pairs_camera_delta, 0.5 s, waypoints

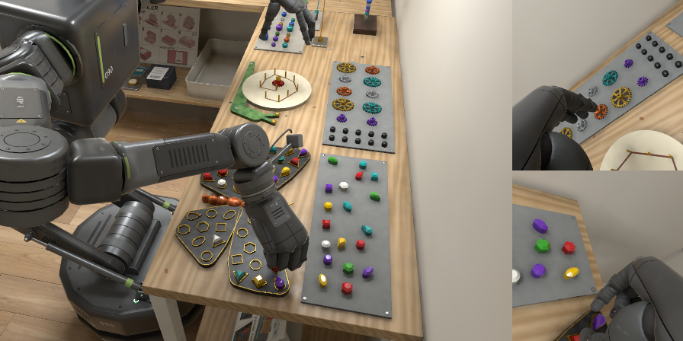R 51 154 753, 0 72 69, 62 55 -57, 11, tips 15 29 124, 15 65 126, 6 44 73, -10 40 66, -22 39 59. L 74 -338 1080, 0 72 69, -98 -14 15, 96, tips 15 12 123, 21 -106 124, 4 -106 125, -13 -107 122, -28 -104 102. Base. Camera 1467, 0 -72 -69

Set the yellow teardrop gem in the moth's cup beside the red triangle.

R: position x=+116 y=-39 z=+51 rotation rx=+0.1 ry=-16.2 rz=-16.0 grip=+1 thumb thumb_x=+0 thumb_y=+1 thumb_z=+0 index index_x=+0 index_y=-1 index_z=+0 middle middle_x=+0 middle_y=+0 middle_z=+0 ring ring_x=+0 ring_y=+0 ring_z=+0 little little_x=+0 little_y=-1 little_z=-1 | L: position x=+0 y=+0 z=+1 rotation rx=-0.1 ry=+0.0 rz=+0.0 | base forward=+0 left=+0 turn_left=+0.0
